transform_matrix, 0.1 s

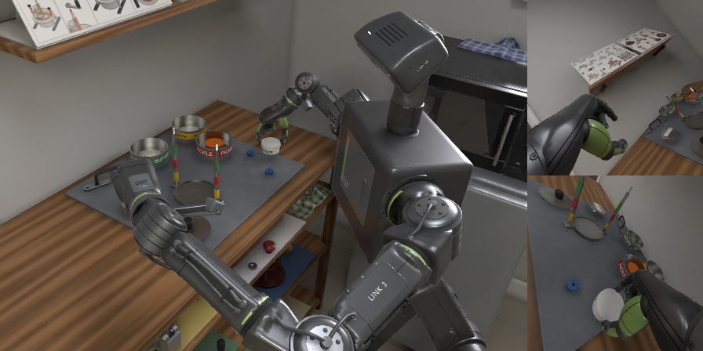R 155 -579 82, 0 -1 -100, 100 -5 0, 39, tips 14 11 124, 14 84 125, 6 45 62, -10 42 56, -22 42 51. L 541 10 343, 18 -68 -71, -19 68 -71, 23, tips 15 -20 125, 15 -74 125, 6 -43 74, -9 -40 66, -21 -39 60. Base. Camera 478 849 933, -17 -81 -56, -98 18 5
right matrix: 0.054 0.999 -0.001 0.155 0.999 -0.054 -0.005 -0.579 -0.005 -0.001 -1.000 0.082; gripper: 0.039; thumb: 0.014 0.011 0.124; index: 0.014 0.084 0.125; middle: 0.006 0.045 0.062; ring: -0.010 0.042 0.056; little: -0.022 0.042 0.051
left matrix: -0.965 -0.187 0.183 0.541 -0.262 0.682 -0.683 0.010 0.003 -0.707 -0.707 0.343; gripper: 0.023; thumb: 0.015 -0.020 0.125; index: 0.015 -0.074 0.125; middle: 0.006 -0.043 0.074; ring: -0.009 -0.040 0.066; little: -0.021 -0.039 0.060
base: 0.000 0.000 0.000

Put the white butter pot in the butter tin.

right matrix: 0.063 0.998 -0.002 0.166 0.998 -0.063 -0.004 -0.580 -0.004 -0.001 -1.000 0.088; gripper: 0.023; thumb: 0.016 0.026 0.123; index: 0.016 0.068 0.124; ring: -0.011 0.042 0.056; little: -0.022 0.042 0.050
left matrix: -0.965 -0.187 0.183 0.541 -0.262 0.681 -0.683 0.010 0.003 -0.708 -0.707 0.343; index: 0.015 -0.073 0.125; middle: 0.006 -0.044 0.073
